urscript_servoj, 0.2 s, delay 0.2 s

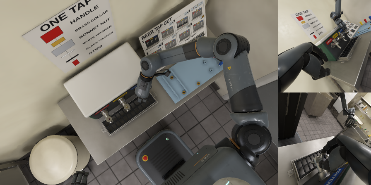R joints 86 53 -127 88 -20 44 59, 457 -114 987, 1 -1 -100, -49 87 -1, 22, tips 17 27 123, 25 66 124, 6 66 124, -13 40 63. L joints -40 41 9 92 -48 58 68, 330 370 977, 37 -39 -84, -60 59 -53, 22, tips 17 -27 123, 25 -66 124, 6 -66 125, -14 -66 121. Torso joints 843. Base. Camera 316 44 2107, 15 -12 -98, -64 -76 0
servoj([1.5007, 0.9264, -2.2113, 1.5405, -0.3532, 0.7649, 1.0300]) # right
rq_move(196) # right
set_thumb([0.017, 0.027, 0.123]) # right
set_index([0.025, 0.066, 0.124]) # right
set_middle([0.006, 0.066, 0.124]) # right
set_ring([-0.013, 0.040, 0.063]) # right
servoj([-0.6924, 0.7176, 0.1532, 1.6120, -0.8419, 1.0122, 1.1919]) # left
rq_move(197) # left
set_thumb([0.017, -0.027, 0.123]) # left
set_index([0.025, -0.066, 0.124]) # left
set_middle([0.006, -0.066, 0.125]) # left
set_ring([-0.014, -0.066, 0.121]) # left
set_torso([0.843])
set_base([0.000, 0.000, 0.0000])

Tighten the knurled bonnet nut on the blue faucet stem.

servoj([1.4524, 1.1460, -2.2234, 1.9154, -0.2020, 0.0359, 1.4820]) # right
rq_move(235) # right
set_thumb([0.019, 0.046, 0.118]) # right
set_index([0.024, 0.056, 0.121]) # right
set_middle([0.006, 0.058, 0.121]) # right
set_ring([-0.013, 0.040, 0.059]) # right
servoj([-0.6901, 0.7184, 0.1525, 1.6089, -0.8417, 1.0125, 1.1919]) # left
rq_move(196) # left
